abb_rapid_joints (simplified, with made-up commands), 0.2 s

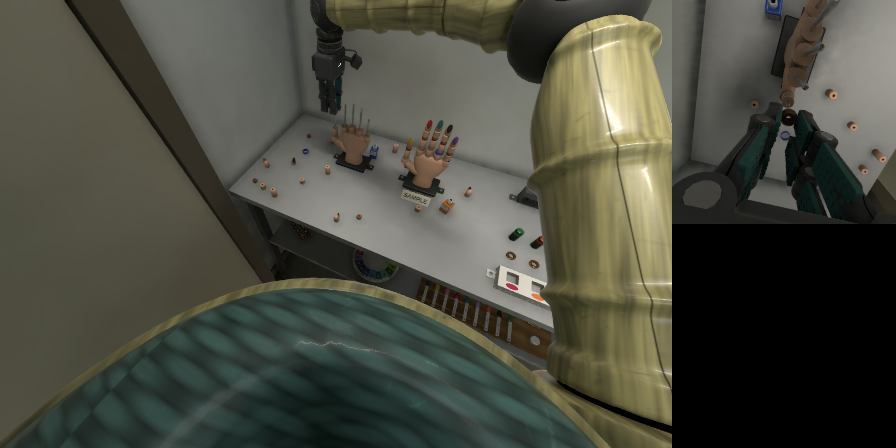R joints 114 -13 65 60 -54 -78 -24, 768 338 953, 0 0 -100, -100 5 0, 16. Torso joints 530. Camera 115 29 1366, 51 23 -83, 41 -91 0
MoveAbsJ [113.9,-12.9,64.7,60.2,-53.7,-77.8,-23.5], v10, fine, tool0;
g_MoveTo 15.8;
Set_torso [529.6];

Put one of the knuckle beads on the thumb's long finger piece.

MoveAbsJ [112.6,-12.6,64.8,61.1,-55.2,-76.8,-22.8], v100, fine, tool0;
g_MoveTo 0.1;
Set_torso [530.6];
